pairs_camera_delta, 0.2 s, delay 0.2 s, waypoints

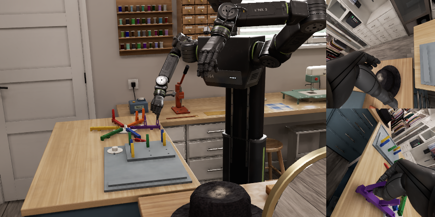R -30 48 1825, -18 97 14, -5 13 -99, 2, tips 13 29 104, 14 48 105, 6 38 53, -8 36 47, -18 35 43. L 149 -121 1125, 4 97 25, 63 -21 74, 81, tips 13 10 103, 18 -89 104, 3 -90 105, -11 -90 102, -24 -88 86. Base. Camera 557, -4 -97 -24

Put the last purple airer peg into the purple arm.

R: position x=+0 y=+7 z=+2 rotation rx=-0.3 ry=-0.2 rz=+1.1 grip=-2 thumb thumb_x=+2 thumb_y=+11 thumb_z=-4 index index_x=+2 index_y=-12 index_z=-4 middle middle_x=+0 middle_y=+0 middle_z=+0 ring ring_x=+0 ring_y=+0 ring_z=+0 little little_x=+1 little_y=-1 little_z=+1 | L: position x=+0 y=+0 z=+0 rotation rx=+0.0 ry=+0.0 rz=+0.0 | base forward=+0 left=+0 turn_left=+0.0
